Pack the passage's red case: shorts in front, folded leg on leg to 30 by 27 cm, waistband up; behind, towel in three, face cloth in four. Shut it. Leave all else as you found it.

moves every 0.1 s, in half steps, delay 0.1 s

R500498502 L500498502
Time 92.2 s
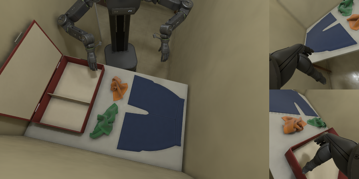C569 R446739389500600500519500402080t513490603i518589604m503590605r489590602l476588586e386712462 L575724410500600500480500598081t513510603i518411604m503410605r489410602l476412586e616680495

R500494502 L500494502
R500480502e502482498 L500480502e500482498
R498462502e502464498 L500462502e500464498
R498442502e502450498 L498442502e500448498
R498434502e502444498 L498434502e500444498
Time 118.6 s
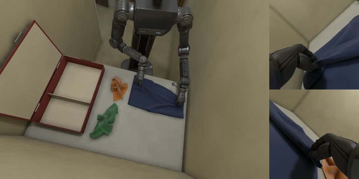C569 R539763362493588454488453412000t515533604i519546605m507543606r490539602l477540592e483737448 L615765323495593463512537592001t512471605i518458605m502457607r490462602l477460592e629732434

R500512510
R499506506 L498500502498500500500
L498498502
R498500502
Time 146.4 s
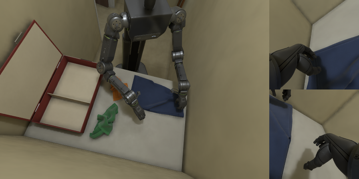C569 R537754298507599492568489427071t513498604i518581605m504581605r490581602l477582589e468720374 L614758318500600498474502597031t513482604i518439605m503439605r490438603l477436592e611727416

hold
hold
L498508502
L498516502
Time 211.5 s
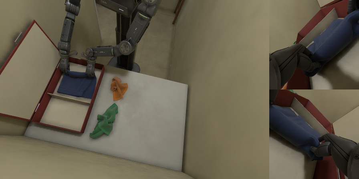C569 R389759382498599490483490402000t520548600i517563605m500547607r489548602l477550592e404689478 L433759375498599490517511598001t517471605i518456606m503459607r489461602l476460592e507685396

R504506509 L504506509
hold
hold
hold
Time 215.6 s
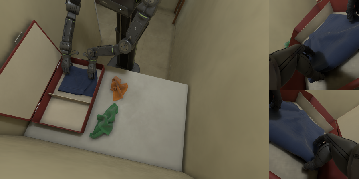C569 R390765388499600496483496401068t512498604i518579605m503579605r490578603l477579590e404689479 L435765381499600496516504599068t513502604i517421605m504422605r489422603l475422591e506686400

R505496505 L503498504502500500500e499496494
R505496505502498500500 L503498506e499496492
Le499496494
R503498504 L503496506
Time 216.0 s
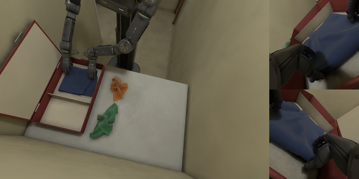C569 R390765389499600496484496401066t512499604i518578605m504579605r490579603l477580590e404689480 L435765381500600497516503599067t512501604i517421605m503421605r490421603l477420590e506686399

R503498504502500500500
R503496506 L503496504502500502500
L503498504
R503496506 L503498504
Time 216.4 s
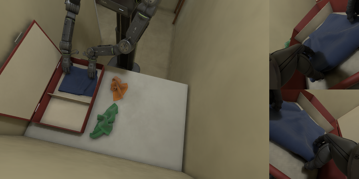C569 R390765389500600497484497401066t512499604i518578605m504579605r490579603l477580590e404689480 L435765382500600497516503599067t512501604i517421605m503421605r490421603l477420590e506686399

L503498504
R503498504 L503498504
R503498504502500500500 L503498504
L503498504
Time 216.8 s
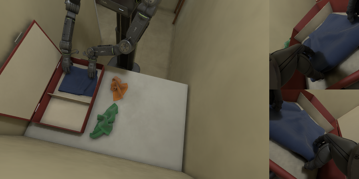C569 R390765390500600497484497401066t512499604i518578605m504579605r490579603l477580590e404689481 L435765382499600498516502599067t512501604i517421605m503421605r490421603l477420590e507686399

hold
hold
hold
R502492502 L502492502
R502486502 L503486504
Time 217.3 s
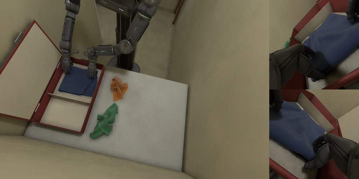C569 R390765390500600498484498401066t512499604i518578605m504579605r490579603l477580590e403689481 L435764383499600498516502599067t512501604i517421605m503421605r490421603l477420590e507686399

R503478504 L503478504500500498500
R503474504 L505474505
R505472505500500502500 L503472506
R505472505 L503472506
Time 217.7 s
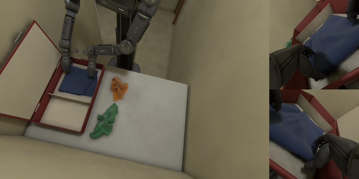C569 R390761391500600498484498401066t512499604i518578605m504579605r490579603l477580590e403688482 L435761383500600498516502599067t512501604i517421605m503421605r490421603l477420590e508686398

R505474505 L503474504
R505476503 L503478504
R502484502
L502492502
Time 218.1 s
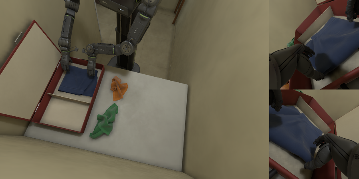C569 R391757391499600499484498401066t512499604i518578605m504579605r490579603l477580590e402688484 L435757384500600498516502599067t512501604i517421605m503421605r490421603l477420590e509686396

hold
hold
hold
L502498502e495494493
Le491486483
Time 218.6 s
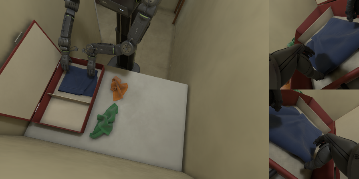C569 R391757391499600499484498401066t512499604i518578605m504579605r490579603l477580590e402687484 L435757384500600498516502599067t512501604i517421605m503421605r490421603l477420590e509686396

Rt501503501m500499501l500498501 Lt500499500r500499500e485480476
R501498496t501508501i500494500m500493501r500495500l500488502 L501498496502500500500t500493500i500506500m500506500r500505500l500505502
R499496486500502500500t500514500i500489500m500488500r500489500l500484502 L497498484t500488500i500512500m500512500r500510500l500511502
R497496476i500489500m500488500r500489500 L495496474502502500500t500487500i500512500m500512500r500511499l500511501e497496494
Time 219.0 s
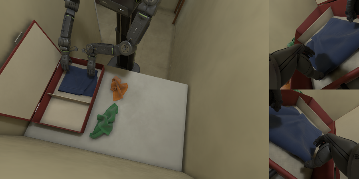C569 R391757391499600499484498401058t513504605i518575605m504575606r490576603l477572592e402687484 L435757384500600498516502599060t512497604i517425605m503424605r490423603l477423591e508684393

R496496466t500510500i500489500m500489500r500489500l500496500 L492496467t500488500i500512500m500512500r500511499l500511500e498498498
R495496462500504500500t500503500i500495500m500495500r500495500l500498500 L491496463t500496500i500502500m500501500l500505500
R493496461t500503500i500495500m500496500r500495500 L488498459500504502500t501484497i500508499m500504499r500506500l500504500
R491496461502504500500t500499500i500499500m500499500 L488498459502504502500t500499500i500503500m500503500
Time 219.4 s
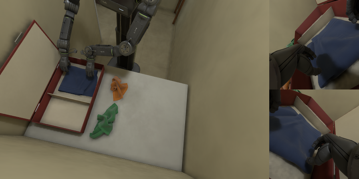C569 R390757385500600499482499402036t513515605i518563606m504563606r490564603l477564592e402688480 L433756378500600499517501599037t513485604i517436605m503435606r490436602l477435592e507683392

R491496461t500506499i500495499m500497499 L488498459t500494499i500505499m500504499
R493498463t500502500i500499500m500499500 L489498463502504500500t501485496i500510498m500507499
R493502465500502500500t500505499i500497499m500498499 L487502466t500503501i500499500m500501500
R492510469t500499500i500501500m499500500 L488510470
